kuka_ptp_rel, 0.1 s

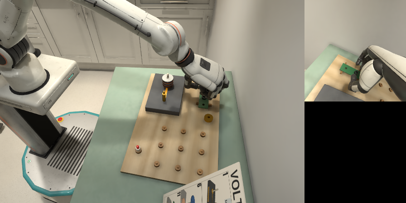R joints -6 35 83 7 29 -14, 799 139 55, -2 14 -99, 100 9 -1, 25, tips 23 35 155, 23 99 157, 9 62 106, -14 57 94, -30 55 85. Torso joints 501. Camera 829 -446 670, -25 59 -77, 94 33 -5

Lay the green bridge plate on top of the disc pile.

PTP_REL {A1 0.09, A2 0.48, A3 -0.10, A4 0.77, A5 -0.21, A6 -0.90}
